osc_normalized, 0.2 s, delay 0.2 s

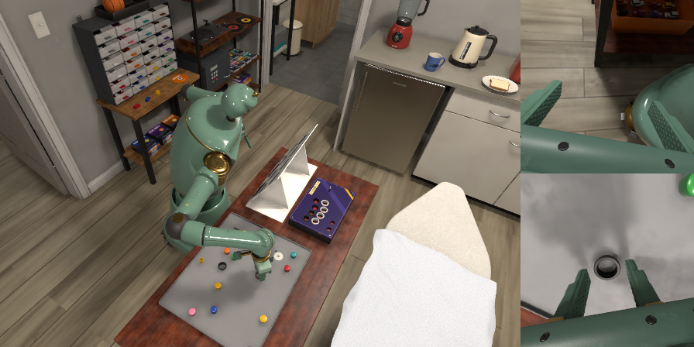R 384 -571 755, 0 -1 -100, -40 91 -1, 46. L 209 352 558, 49 -42 -77, -65 -76 0, 110. Base. Camera 403 -1207 1930, -4 71 -71, 100 8 3

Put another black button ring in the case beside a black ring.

[-0.004, -0.001, -0.011, 0.000, 0.000, 0.000, 0.17, 0.000, 0.000, 0.000, 0.000, 0.000, 0.000, -1.00, 0.000, 0.000, 0.000]
